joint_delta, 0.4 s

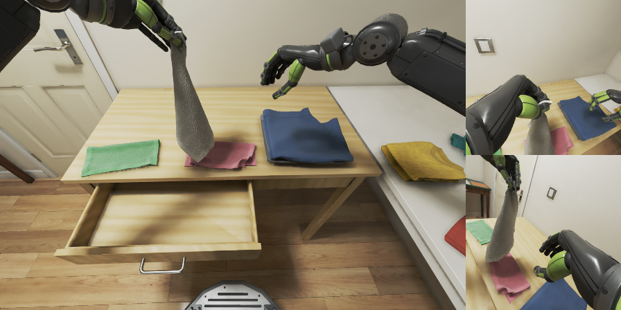R joints 96 50 -81 99 95 -44 21, 551 -97 1092, 9 43 -90, 80 50 32, 33, tips 15 23 125, 21 70 125, 4 71 125, -13 71 122, -28 72 110. L joints 96 48 -67 91 91 -56 57, 581 123 1192, 8 -71 -70, -99 2 -14, 0, tips 14 -41 124, 21 -53 126, 1 -50 127, -12 -47 122, -28 -49 110. Torso joints 379. Base. Head 0 49. Camera 101 0 1345, 66 0 -75, 0 -100 0

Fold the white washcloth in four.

R500500500500500500500501t500500500i500500500m500500500r500500500l500501500 Lt506464479i498523489m504513492l500500500 B500500500 E500500
